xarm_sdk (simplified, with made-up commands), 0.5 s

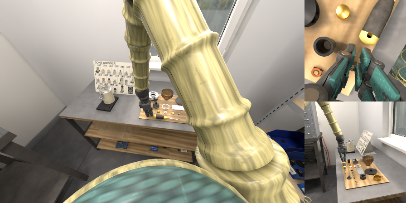R 613 -129 44, -3 -18 -98, -98 22 -1, 11. Camera 129 -21 666, 69 -18 -70, -26 -97 0
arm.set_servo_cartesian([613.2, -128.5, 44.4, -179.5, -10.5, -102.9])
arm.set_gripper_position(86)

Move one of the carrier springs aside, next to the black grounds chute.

arm.set_servo_cartesian([612.3, -128.8, 33.8, -179.4, -10.4, -102.9])
arm.set_gripper_position(67)
